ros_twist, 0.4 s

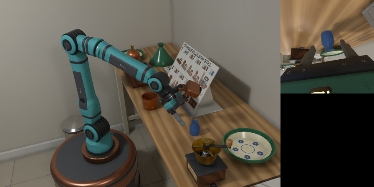R 544 -428 74, 48 -44 -76, 67 74 -1, 76. Camera 236 -1487 872, 8 86 -50, 99 -14 -9

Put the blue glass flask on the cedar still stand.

twist: {linear: {x: 0.019, y: -0.018, z: -0.032}, angular: {x: 0.01, y: 0.00, z: 0.01}}
gripper: {position: 0.076}
